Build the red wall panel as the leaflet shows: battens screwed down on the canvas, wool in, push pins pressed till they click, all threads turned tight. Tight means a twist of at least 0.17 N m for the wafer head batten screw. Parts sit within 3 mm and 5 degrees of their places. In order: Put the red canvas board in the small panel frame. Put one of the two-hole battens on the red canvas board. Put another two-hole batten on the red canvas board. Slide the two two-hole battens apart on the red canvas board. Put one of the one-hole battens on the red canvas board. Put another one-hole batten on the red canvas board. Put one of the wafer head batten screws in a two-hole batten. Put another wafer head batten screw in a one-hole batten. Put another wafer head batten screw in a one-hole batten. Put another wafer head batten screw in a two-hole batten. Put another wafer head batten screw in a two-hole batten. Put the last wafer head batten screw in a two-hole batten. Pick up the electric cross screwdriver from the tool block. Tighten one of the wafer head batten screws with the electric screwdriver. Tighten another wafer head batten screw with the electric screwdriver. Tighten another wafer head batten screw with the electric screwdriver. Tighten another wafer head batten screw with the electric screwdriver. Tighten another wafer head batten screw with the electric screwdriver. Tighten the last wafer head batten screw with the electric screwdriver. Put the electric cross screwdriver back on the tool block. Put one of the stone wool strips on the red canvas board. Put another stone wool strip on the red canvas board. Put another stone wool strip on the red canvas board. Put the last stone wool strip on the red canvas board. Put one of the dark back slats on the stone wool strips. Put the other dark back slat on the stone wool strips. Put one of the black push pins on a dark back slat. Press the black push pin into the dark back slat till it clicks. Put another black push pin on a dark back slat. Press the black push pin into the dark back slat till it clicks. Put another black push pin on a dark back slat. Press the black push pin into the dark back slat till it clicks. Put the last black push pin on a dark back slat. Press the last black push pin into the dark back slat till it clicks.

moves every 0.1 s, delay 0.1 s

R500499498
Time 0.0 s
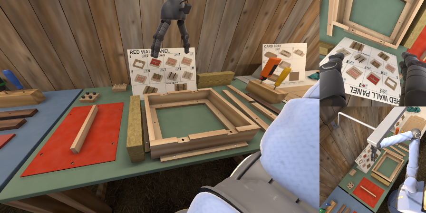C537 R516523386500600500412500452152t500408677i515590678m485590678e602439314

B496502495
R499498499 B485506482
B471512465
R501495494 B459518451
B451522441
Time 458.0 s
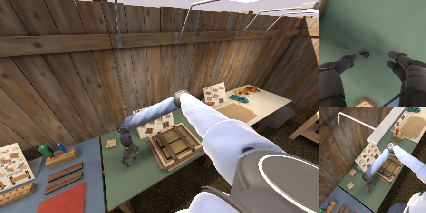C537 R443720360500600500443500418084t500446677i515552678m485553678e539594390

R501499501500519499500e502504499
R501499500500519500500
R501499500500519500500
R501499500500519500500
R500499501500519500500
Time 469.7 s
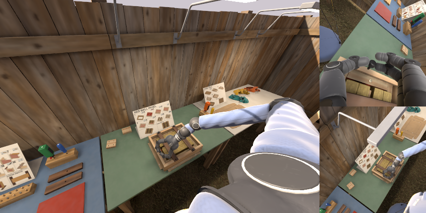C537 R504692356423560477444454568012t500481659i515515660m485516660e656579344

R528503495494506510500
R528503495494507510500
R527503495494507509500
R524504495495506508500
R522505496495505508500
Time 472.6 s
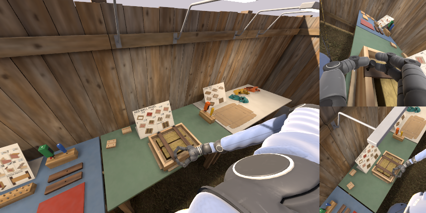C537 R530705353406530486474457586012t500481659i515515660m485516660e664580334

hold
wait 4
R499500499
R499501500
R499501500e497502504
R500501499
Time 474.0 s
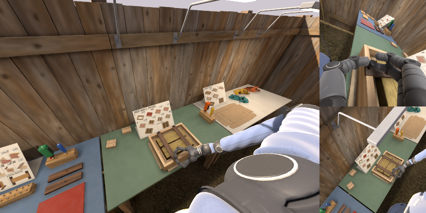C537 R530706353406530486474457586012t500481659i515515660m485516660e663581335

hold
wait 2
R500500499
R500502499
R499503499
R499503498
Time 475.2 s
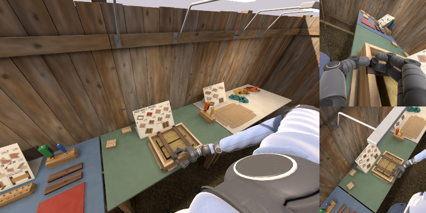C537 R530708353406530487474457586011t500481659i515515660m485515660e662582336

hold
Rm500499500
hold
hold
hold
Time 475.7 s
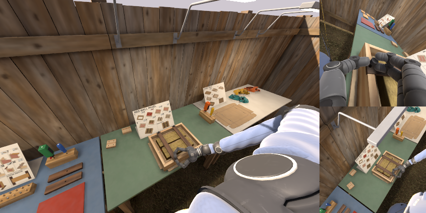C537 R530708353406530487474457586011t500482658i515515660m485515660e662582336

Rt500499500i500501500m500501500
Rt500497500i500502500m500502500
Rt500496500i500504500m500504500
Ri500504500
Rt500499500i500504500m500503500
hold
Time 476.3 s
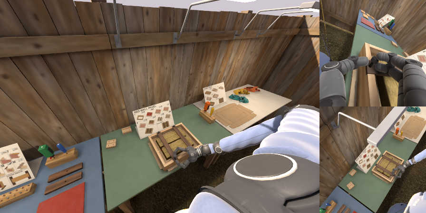C537 R530708353406530487474457586019t500478658i515519660m485519660e662582336

hold
hold
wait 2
R503497499t500492500i500508500m500508500
R507495499t500490500i500510500m500511500
R509494500t500491500i500509500
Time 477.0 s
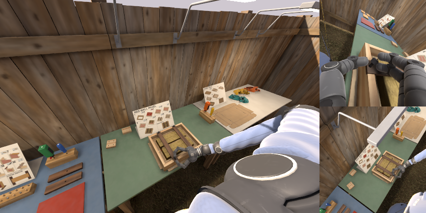C537 R531708353406530487474457586027t500474658i515524660m485524660e663581335

R509494500
R508491500501499498500
R507488500502498496500
R505484501504496493500
R505483501505495491500
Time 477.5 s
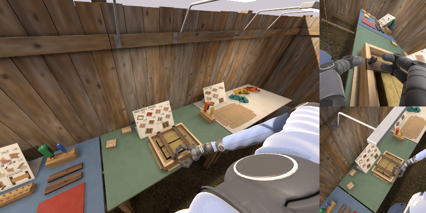C537 R535704354407534486471456585041t500467658i515531660m485531660e666574332

R503482500506494488500
R502484500506493486500
R500489499507492485500
R497495499507492485500
R496498500508492484500
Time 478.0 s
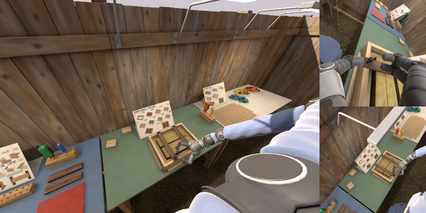C537 R537698354421558480449456574041t500467658i515531660m485531660e669565329

R496498500508492484500
R496497499507492484500
R496498498507492485500
R495498498508492485500
R495499498508492484500
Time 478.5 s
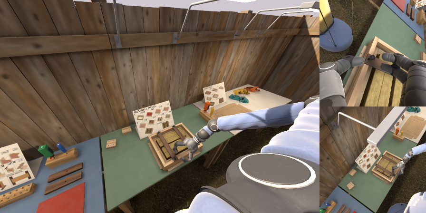C537 R536698354440578480431462561041t500467658i515531660m485531660e667567333

R495499498507492484500
R495499498507492484500
R495499499508492484500e480512525
R494499498508492484500e477515527
R495499498507493485500e475516527
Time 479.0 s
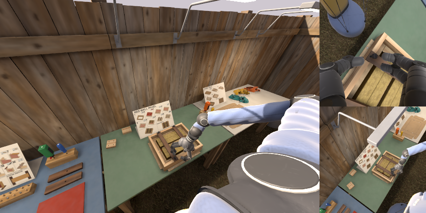C537 R535699354468594487413477544041t500467658i515531660m485531660e658574344

R496500496506493486500
R496500498506494487500
R496500497505495488500
R496500497505496490500
R496500498504496492500
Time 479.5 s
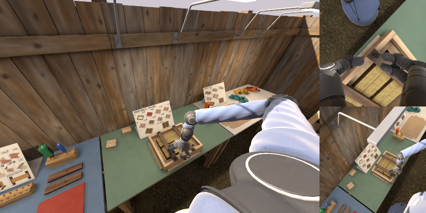C537 R534699354488599494406490533041t500467658i515531660m485531660e645581356

R497500497503497493500
R498499497503498494500
R498499498502498495500
R498499498501498497500
R498499499501499498500
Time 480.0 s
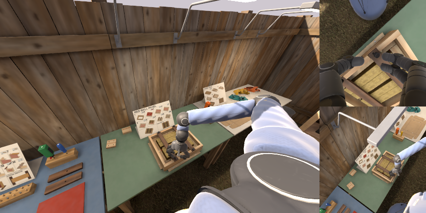C537 R534699354498600499404498528041t500467658i515531660m485531660e638585361

R499499498501500498500
R499499498
hold
hold
hold
hold
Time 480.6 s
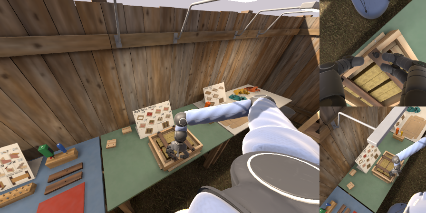C537 R534700354500600500404500528041t500467658i515531660m485531660e636585363

hold
R500506499t500499500i500502500m500502500
R500513499
R500516498i500501500m500501500
R500514499501500500500t500499500
R500511498
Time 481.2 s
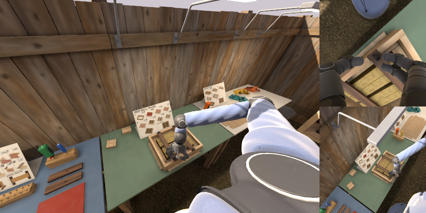C537 R534707354500600500404500528044t500466658i515533660m485533660e636588362

R500509498
R499507499
R499506499
R500504499
R500503498
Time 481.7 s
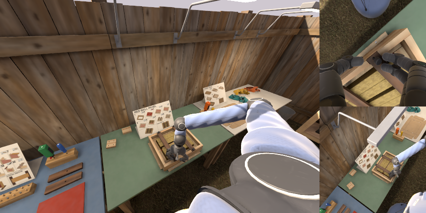C537 R534710354500600500404500528044t500466658i515533660m485533660e635590362

hold
R499500498
R499499499
hold
Rt500505500i500496500m500495500
Rt500513500i500488500m500488500
Ri500488500m500488500
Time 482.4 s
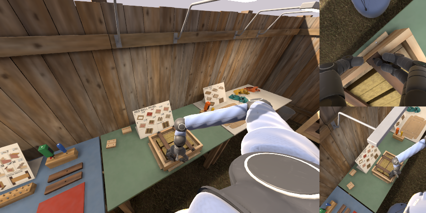C537 R534711354500600500404500528034t500471658i515528660m485528660e635591362

Rt500509500i500489500m500489500
Rt500505500i500495500m500494500
Rt500495500i500499500m500499500
Rt500495499i500499499m500499499
hold
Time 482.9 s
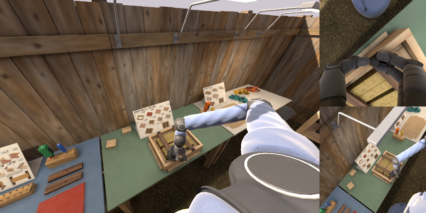C537 R534711354500600500404500528020t500476658i515519660m485518660e635591362

Rt500502499i500496499m500496499
Rm500497499
hold
Rt500502500
Ri500498500m500498500
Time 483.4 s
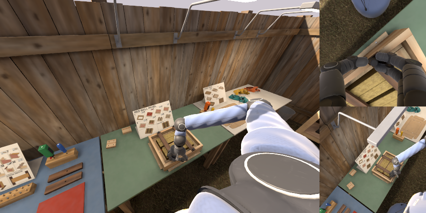C537 R534711354500600500404500528015t500478657i515516659m485516659e635591362

hold
Rt500501500m500498500
Rt500503501i500502501m500503501
Ri500503501
hold
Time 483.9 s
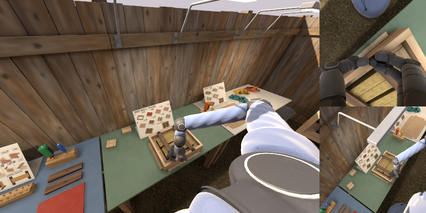C537 R534711354500600500404500528013t500481658i515516660m485517660e635591362

hold
Rt500505500i500495500m500495500
Ri500495500
Rt500499500i500495500m500495500
Rt500500499i500499499m500500499
Rt500503498i500498498m500499498
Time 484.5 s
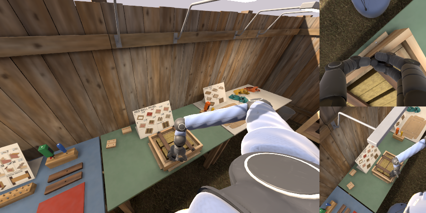C537 R534711354500600500404500528009t500482659i515514661m485513661e635591362

Rt500507497i500497498m500498498
Ri500497498
R499500499i500496498m500496499
Rt500503498i500497498m500497499
R500500499t500503499
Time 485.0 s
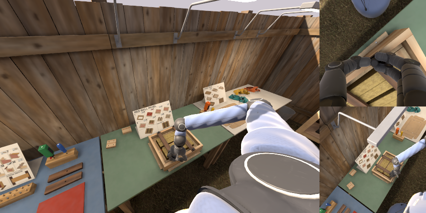C537 R534711354500600500404500528006t500485658i515514660m485514660e635591362

R500501499
Ri500496499
Rt500504499m500497499
Rt500504498i500495498
hold
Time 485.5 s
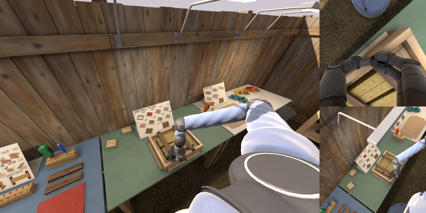C537 R534712354500600500404500528006t500485658i515514660m485513660e635591362

hold
Rt500502499i500498499m500498499
Rt500500501i500500501m500499500
Rt500498500i500502500m500502500
Rt500497500i500503500m500503500
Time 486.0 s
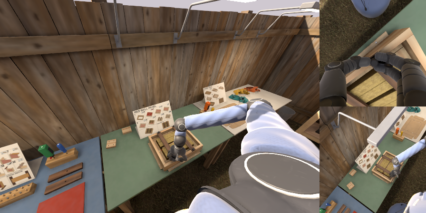C537 R534712354500600500404500528008t500484658i515514660m485514660e635591362

Rt500496500i500504500m500505500
R499500499t500497500i500504500
Ri500504501m500504501
hold
Ri500503501m500503501
Ri500503501
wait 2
Rm500502501
